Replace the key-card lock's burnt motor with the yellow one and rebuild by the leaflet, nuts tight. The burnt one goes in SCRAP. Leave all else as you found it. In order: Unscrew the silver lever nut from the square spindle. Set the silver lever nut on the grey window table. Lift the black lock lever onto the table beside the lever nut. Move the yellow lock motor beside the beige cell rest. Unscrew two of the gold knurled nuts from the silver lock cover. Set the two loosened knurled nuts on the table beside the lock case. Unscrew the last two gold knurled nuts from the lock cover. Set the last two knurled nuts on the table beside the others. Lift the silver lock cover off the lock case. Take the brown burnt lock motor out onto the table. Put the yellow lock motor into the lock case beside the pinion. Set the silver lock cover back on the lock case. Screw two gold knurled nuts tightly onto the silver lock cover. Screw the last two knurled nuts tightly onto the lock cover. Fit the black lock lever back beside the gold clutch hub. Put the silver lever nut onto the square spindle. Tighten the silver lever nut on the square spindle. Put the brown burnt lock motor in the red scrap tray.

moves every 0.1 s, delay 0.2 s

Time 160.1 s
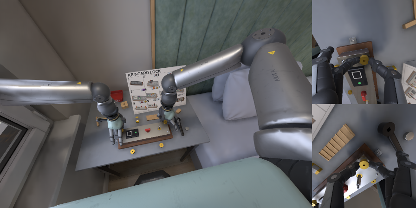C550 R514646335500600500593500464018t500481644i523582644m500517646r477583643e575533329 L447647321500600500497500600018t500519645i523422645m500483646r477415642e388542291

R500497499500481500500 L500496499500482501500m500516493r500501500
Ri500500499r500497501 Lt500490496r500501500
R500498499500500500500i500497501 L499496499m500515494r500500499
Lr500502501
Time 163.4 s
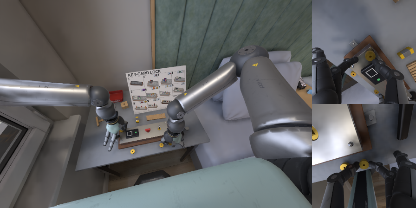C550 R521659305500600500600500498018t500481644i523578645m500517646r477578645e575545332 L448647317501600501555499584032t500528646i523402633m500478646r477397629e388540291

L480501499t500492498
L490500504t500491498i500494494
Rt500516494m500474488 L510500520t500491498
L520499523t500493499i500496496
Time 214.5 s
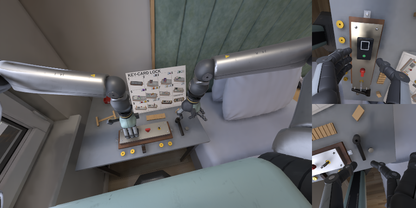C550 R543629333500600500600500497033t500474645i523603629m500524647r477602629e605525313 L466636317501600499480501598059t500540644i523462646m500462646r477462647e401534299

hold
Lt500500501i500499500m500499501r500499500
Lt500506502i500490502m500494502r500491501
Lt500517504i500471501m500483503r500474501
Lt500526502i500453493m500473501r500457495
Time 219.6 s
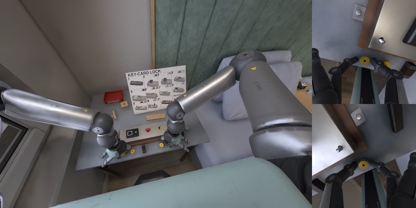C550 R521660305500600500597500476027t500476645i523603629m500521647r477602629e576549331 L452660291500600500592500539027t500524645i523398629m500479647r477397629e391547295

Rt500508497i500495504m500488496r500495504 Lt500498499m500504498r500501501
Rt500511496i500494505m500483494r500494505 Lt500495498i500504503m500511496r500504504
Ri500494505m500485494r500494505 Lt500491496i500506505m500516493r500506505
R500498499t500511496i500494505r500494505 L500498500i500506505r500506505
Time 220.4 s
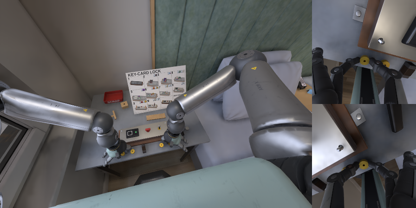C550 R521659305500600500597500476019t500480644i523594636m500517646r477593637e576548331 L452659291500600500592500539018t500521644i523404635m500484646r477404635e391546294

Ri500494504r500494503 Li500507504m500516494
Ri500494503r500494503 Li500507504r500504502
R500494500i500497501r500494503 L500494499i500507504r500504503
R500484500 L500484499i500506503r500505503
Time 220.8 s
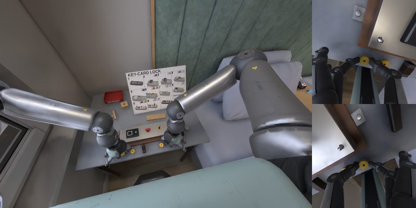C550 R521659305500600500597500476019t500481644i523586641m500517646r477585642e576548331 L452659291500600500592500539018t500520644i523413640m500484646r477411640e391546294

R500473500i500497501r500496501 L500472501500499500500
R500463501 L500462502500497500500i500503501r500500499e497468492
R498459509500497500500i500496502 L499460507500486500500r500500499
R496461521500492500500 L498467513500469500500i500502501r500502501
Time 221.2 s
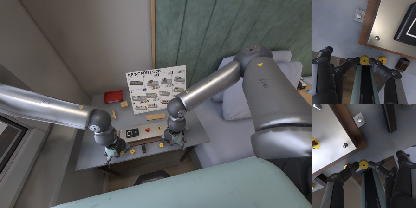C550 R521652306500600500597500476019t500481644i523582643m500517646r477578645e578543330 L452653291500600500592500540018t500520644i523420644m500484646r477416643e390541293

R493470534499488500500 L496475521500457500500r500505503
R490482542499486500500e502487496 L495482527500454500500
R490492543500487500500e495492499 L495489530500454500500
R491497538500488500500 L494494531500454500500
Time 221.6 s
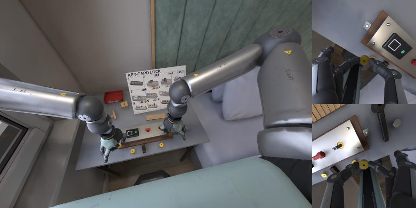C550 R519637315500600500599500487019t500481644i523578645m500517646r477577645e582532328 L450638297500600500568500573018t500520644i523422645m500484646r477418643e387531289

R493499529500491500500 L495498531500455500500e503503503
R495500522501493500500 L496499531500455500500e505503505
R497500513501496500500 L496499527501459501500
R499499505 L496499522501467501500
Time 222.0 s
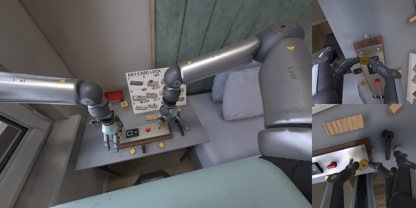C550 R515634331500600500600500504019t500481644i523578645m500517646r477577645e580529327 L448635311500600500506500600018t500520644i523423645m500484646r477421645e387530288

R500499500 L498500514501479500500
R500499499 L500499505501491500500
hold
L500499499500500500500
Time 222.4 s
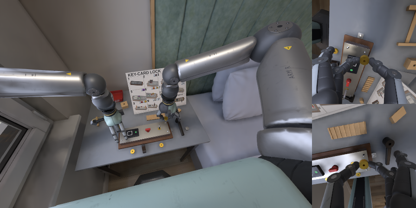C550 R514634335500600500600500508019t500481644i523578645m500517646r477577645e579529327 L447635320500600500458500591018t500520644i523423645m500484646r477421645e388532289

hold
hold
R500508499 L501508499
R500516499500499500500 L501516499
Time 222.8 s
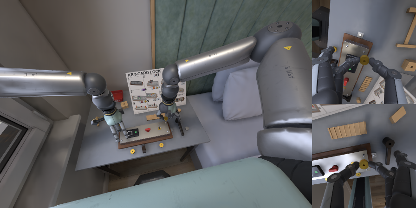C550 R514634335500600500600500508019t500481644i523578645m500517646r477577645e579529327 L447635321499600500456500590018t500520644i523423645m500484646r477421645e388532290

R500518500 L501518499
R500515500 L500515500
R500511499500500500500 L500511499
R501508498 L500508498
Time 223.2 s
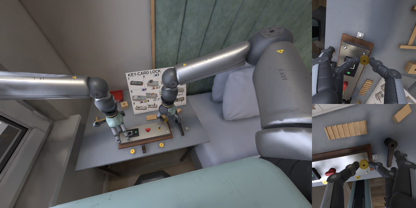C550 R514640335500600500600500509019t500481644i523578645m500517646r477577645e578533329 L447641321500600500456500590018t500520644i523423645m500484646r477421645e389536291

R501505499 L500506498
R500504499 L500504499
R500504499 L500503500
R500503499 L500503500
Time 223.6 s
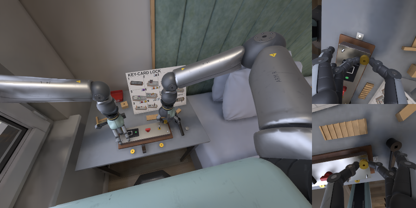C550 R514644335500600500600500509019t500481644i523578645m500517646r477577645e577535329 L447645321500600500456500590018t500520644i523423645m500484646r477421645e389539292

R500502499 L500502499
R500502499500504500500 L500501499500503500500
R500501499500522500500 L500501499500522499500e503495501
R500500499500541500500 L500501499500541500500
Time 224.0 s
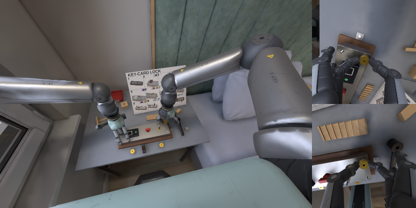C550 R514646335500600500600500509019t500481644i523578645m500517646r477577645e577537330 L447647321500600500456500590018t500520644i523423645m500484646r477421645e389540292

R501500499501550500500e503509501 L500500499500551500500
R501500499501552500500 L500500499500553500500
R501500499500551500500 L500500500500552500500
R500500498500551500500e502508500 L500500499500551500500
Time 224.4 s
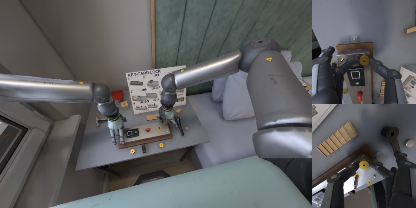C550 R514647335500600500591500458019t500481644i523578645m500517646r477577645e578540330 L447647321500600500506500600018t500520644i523423645m500484646r477421645e390537293

R501500499501552500500 L501500499500552499500e506490501
R501500499501553500500 L501500499500549499500
R501500498500552500500 L501500499501531500500
R500500498500548500500 L501500499501511500500
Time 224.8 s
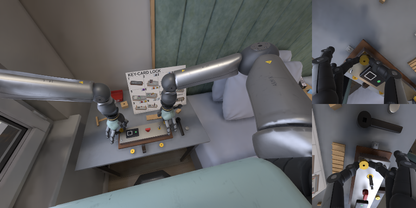C550 R514646335500600500536500407019t500481644i523578645m500517646r477577645e579542330 L447647321500600499574500567018t500520644i523423645m500484646r477421645e392532293

R500500499500530500500
R501500499500511500500
hold
hold
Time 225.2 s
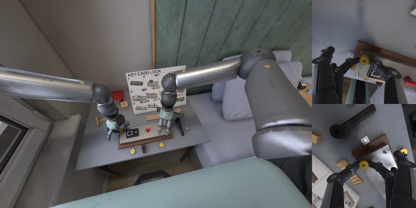C550 R514646335500600500472500404019t500481644i523578645m500517646r477577645e581547330 L447647321500600500590500544018t500520644i523423645m500484646r477421645e393531293

Rt500508498m500489497 Lt500493498m500513495r500499499
Rt500503499m500496499 Lt500498500m500504499r500500499
Rt500499500m500501500 Lt500501500m500499500r500500501
Lr500500501
Rt500499500 Lt500501500
Rt500499500m500501500 Lt500501500m500500499r500502500
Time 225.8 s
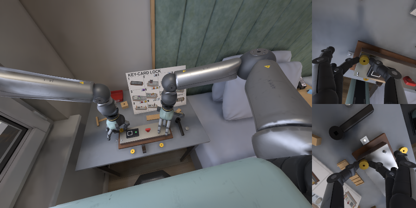C550 R515646335500600500470500404021t500480645i523578645m500518646r477577645e581547330 L447647321500600500590500544020t500521644i523423645m500482647r477420645e393531293

Rt500498500i500504498m500502500r500505498 Lt500502500m500499500
Lm500499500r500497498
R500499499500496500500i500504498m500501500 L500499499500498500500t500501500
R499499499500476500500i500512493m500501500r500511494e496495501 L500499499500485500500t500499500
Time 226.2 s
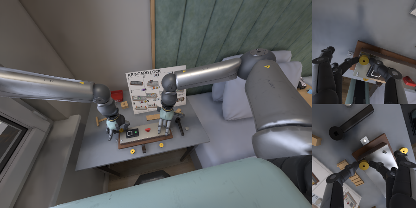C550 R515647335500600500471500404024t500478645i523579645m500520646r477578644e581547330 L447647321500600500590500544023t500522644i523423645m500481646r477425648e393531293

R499498499500455500500i500515491r500513492 L500499500500471500500
R499498499500446500500i500515490r500513492 L499499500500465500500
R499499499500444500500t500499500i500510492m500501500r500510493e494489500 L499499500500467500500
R500499500500443500500r500507495 L500499505500479500500e503503502
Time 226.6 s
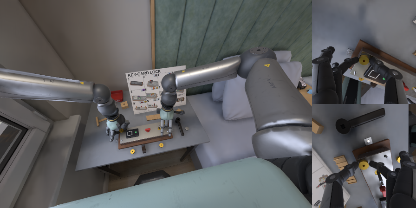C550 R514647335500600500505500400026t500477645i523591638m500521646r477589639e580545330 L447647321500600500578500563024t500522644i523423645m500480647r477426648e392533293

R499499500500447500500i500504497r500506496 L500499511i500497499r500492496
R494499500499467500500i500503498r500504497 L499499515
R488500500 L497500512i500498499
R484499499 L487499493m500507498r500496497
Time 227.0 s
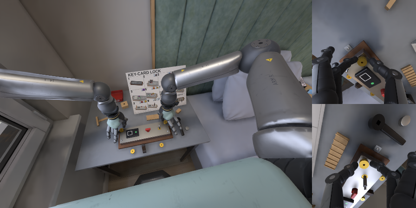C550 R514646335500600500577500436028t500476645i523601630m500522646r477601631e578540330 L447647323500600500554500584028t500522644i523422645m500476648r477425648e393534293

R486499494 L480499474m500508498r500497498
R505499485501500501500m500493499 L492500478t500501500i500493496m500502499r500493495
R524499478m500492499 L508500493i500487492m500499500r500485490
R523500491m500497500 L518499495r500482488
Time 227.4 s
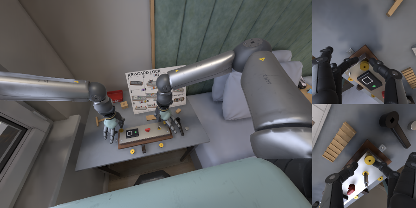C550 R509646334501600499583499444034t500476645i523602629m500528647r477602630e572540331 L441647321500600500554500584024t500522644i523420644m500480646r477421646e387534289

R510500508r500501499 L520499489m500498501r500488492
R506499515m500501500 L513500482t500495499
R510499514t500503500 L508501483t500493498m500499500
R516500510t500505499 L512501504t500491498
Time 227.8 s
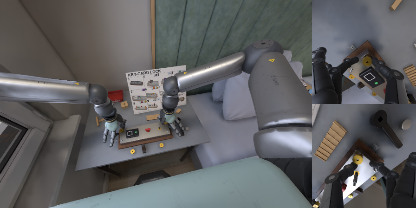C550 R515646331499600500583501445030t500474645i523602629m500521646r477602630e580540329 L446646319500600501554499584031t500528646i523408637m500479646r477410639e389534291

R516500507500501499500t500507499 L518500524t500490498
R497500512t500509498 L510499521t500493499e516498510
R476500517t500510498 L494499507t500499500i500496497r500494495e499497499
R475499506t500504499 L484499504t500502501
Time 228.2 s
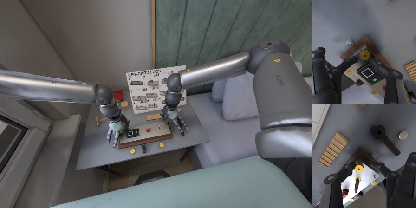C550 R520646336500600500583500444033t500471646i523602629m500522646r477602630e584540328 L452647321500600500554500584026t500522644i523407636m500478646r477410639e395535295

R489499492t500499500 L483500507t500503501
R495499485m500499500 L489499513m500506499
R492499485 L493499512m500508499
R487500490m500493499 L486499493t500501500m500509498
